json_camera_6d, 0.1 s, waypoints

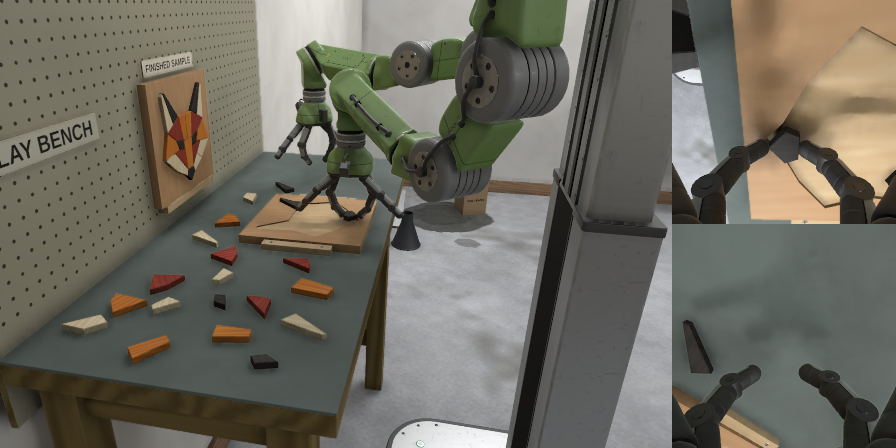R -57 -182 1393, 0 92 39, 83 -22 52, 126, tips 18 -103 128, 18 106 126, -18 21 146, -18 -29 147. L 29 -20 1090, 0 92 39, -98 -8 18, 126, tips 18 104 128, 18 -106 126, -18 -21 147, -18 21 147. Base. Camera 449, 0 -92 -39
{"right": {"position": [-0.057, -0.182, 1.393], "rotation": [-0.563, -0.326, 0.759, 0.826, -0.219, 0.519], "gripper": 0.126, "thumb": [0.018, -0.103, 0.128], "index": [0.018, 0.106, 0.126], "middle": [-0.018, 0.021, 0.146], "ring": [-0.018, -0.029, 0.147]}, "left": {"position": [0.029, -0.020, 1.090], "rotation": [-0.200, 0.386, -0.901, -0.980, -0.080, 0.183], "gripper": 0.126, "thumb": [0.018, 0.104, 0.128], "index": [0.018, -0.106, 0.126], "middle": [-0.018, -0.021, 0.147], "ring": [-0.018, 0.021, 0.147]}, "base": [0.000, 0.000, 0.000]}

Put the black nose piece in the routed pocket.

{"right": {"position": [-0.057, -0.182, 1.394], "rotation": [-0.559, -0.330, 0.761, 0.829, -0.218, 0.514], "gripper": 0.126, "thumb": [0.018, -0.103, 0.128], "index": [0.018, 0.106, 0.126], "middle": [-0.018, 0.021, 0.147], "ring": [-0.018, -0.029, 0.148]}, "left": {"position": [0.032, -0.016, 1.091], "rotation": [-0.197, 0.382, -0.903, -0.980, -0.079, 0.181], "gripper": 0.126, "thumb": [0.018, 0.103, 0.129], "index": [0.018, -0.106, 0.126], "middle": [-0.018, -0.014, 0.145], "ring": [-0.018, 0.014, 0.145]}, "base": [0.000, 0.000, 0.000]}
